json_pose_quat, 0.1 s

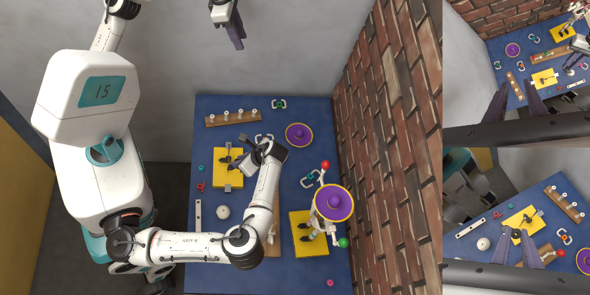R 448 -52 243, -21 41 -89, 89 46 0, 20. L 545 198 541, 29 -19 -94, -55 -84 0, 34. Base. Camera 177 -539 1474, 17 41 -90, 93 -37 1
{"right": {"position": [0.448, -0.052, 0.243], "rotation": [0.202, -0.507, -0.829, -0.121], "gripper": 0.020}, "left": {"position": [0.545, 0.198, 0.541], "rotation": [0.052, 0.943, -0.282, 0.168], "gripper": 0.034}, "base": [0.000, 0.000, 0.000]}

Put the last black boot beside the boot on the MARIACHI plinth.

{"right": {"position": [0.444, -0.024, 0.247], "rotation": [0.192, -0.571, -0.787, -0.137], "gripper": 0.000}}
